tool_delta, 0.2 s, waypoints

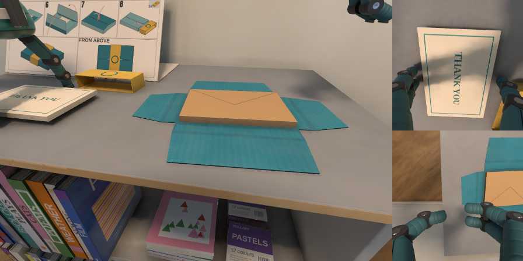R 240 10 268, -8 100 1, -99 -8 10, 26, tips 0 -25 130, 12 18 131, -12 18 131. L -273 115 299, 0 100 -1, 20 1 98, 126, tips 0 75 145, 12 -74 147, -12 -74 147. Base. Head 11 32. Camera 190, 0 52 85, 100 0 0

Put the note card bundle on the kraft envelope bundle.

R500499500500500500495t500505499i500499499m500499499 L500500500t500500500i500500500m500500500 B500500500
